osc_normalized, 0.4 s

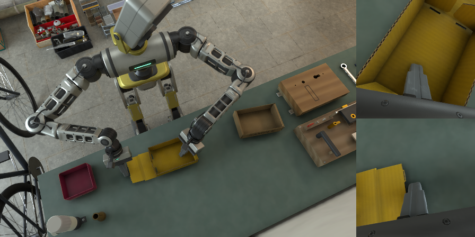R 468 -225 21, 58 1 -82, 1 -100 0, 0. L 471 43 18, 17 -51 -84, -95 -32 0, 0. Base. Camera 740 -31 1081, -38 10 -92, 33 94 -4

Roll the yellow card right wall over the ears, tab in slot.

[-0.005, 0.104, 0.140, 0.227, 0.001, -0.003, 0.99, 0.000, 0.000, 0.000, 0.000, 0.000, 0.000, 1.00, 0.000, 0.000, 0.000]
